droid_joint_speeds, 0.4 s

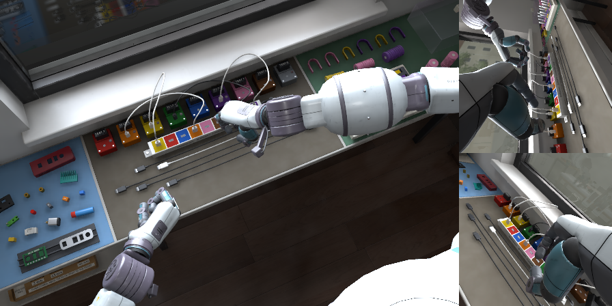R joints 87 47 -99 118 43 -52 60, 605 -53 171, -1 6 -100, 89 46 2, 7, tips 25 38 133, 26 76 135, 9 55 93. L joints 2 63 -21 137 20 -32 -20, 510 221 183, 75 11 -66, -28 95 -16, 13, tips 21 -34 153, 23 -82 155, 9 -54 93. Torso joints 556. Base. Camera 148 151 1299, 34 -14 -93, -39 -92 0

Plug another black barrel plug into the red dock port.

[-0.35, -0.37, 0.06, -0.19, -0.50, -0.53, 0.84, 0.96, 0.000, 0.000, 0.000, 0.000, 0.002, 0.000, -0.003, 0.000, -0.001, 0.00, 0.00, 0.00, 0.01, 0.00, -0.01, 0.00, 0.89, 0.000, 0.000, 0.000, 0.000, 0.000, 0.000, 0.000, 0.000, 0.000, -0.002, 0.000, 0.000, 0.000]
